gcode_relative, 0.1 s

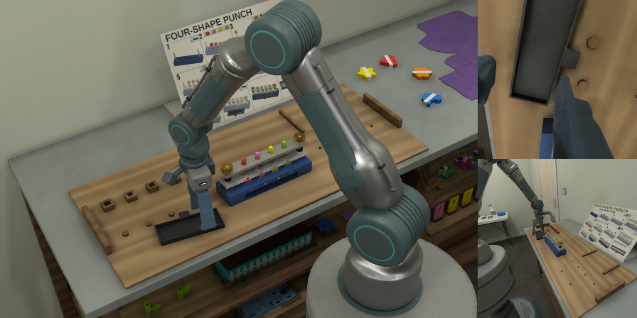R 499 120 47, 2 0 -100, 94 -33 2, 72. Base. Camera -482 761 1174, 60 -47 -65, -64 -77 -4

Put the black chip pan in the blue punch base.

G91 G1 X-0.7 Y-0.1 Z-8.9
